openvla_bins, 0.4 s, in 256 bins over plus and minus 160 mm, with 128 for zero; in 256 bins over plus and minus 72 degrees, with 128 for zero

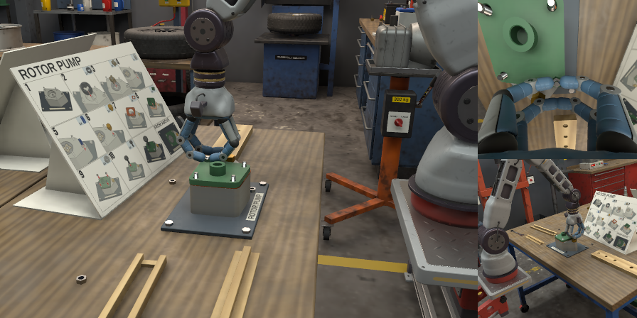R -58 1 961, -2 94 34, -98 -9 19, 8, tips 17 -12 130, 18 11 131, -18 5 129, -18 -6 129. Base. Camera 405, 1 -94 -34

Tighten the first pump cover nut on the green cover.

133 129 125 128 170 143 0 128 128 128 128 128 128 128 128 128 128 128 128 128 128 128
